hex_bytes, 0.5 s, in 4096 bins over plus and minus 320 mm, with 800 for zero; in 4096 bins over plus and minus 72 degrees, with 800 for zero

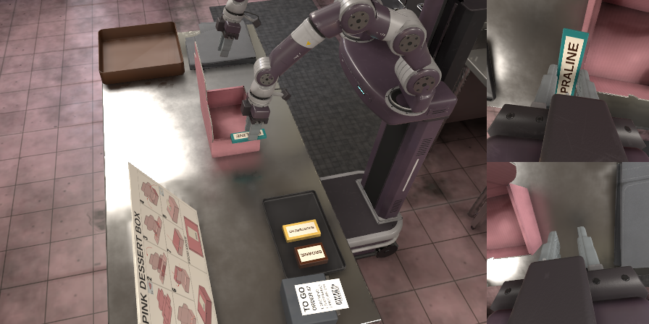R -63 925 1323, -26 96 -12, -22 6 97, 30. L 34 969 960, -16 99 -6, -22 2 98, 33. Base. Camera 1086, 1 76 65, 100 -1 0

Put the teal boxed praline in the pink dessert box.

801805802800800800AE4912B00830800800800AF1800800800
